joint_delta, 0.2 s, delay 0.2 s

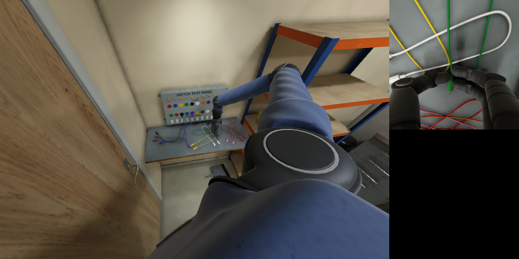R joints 77 75 -118 84 -50 -4 141, 564 -771 4, 0 -7 -100, 76 -64 5, 3, tips 0 -19 158, 15 5 159, -15 8 160. Torso joints 917. Base. Head -44 46. Camera 111 -66 913, 49 -48 -73, -70 -72 0

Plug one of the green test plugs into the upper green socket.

R505506504507492496499497t500507498i500496498m500495498 B500500500
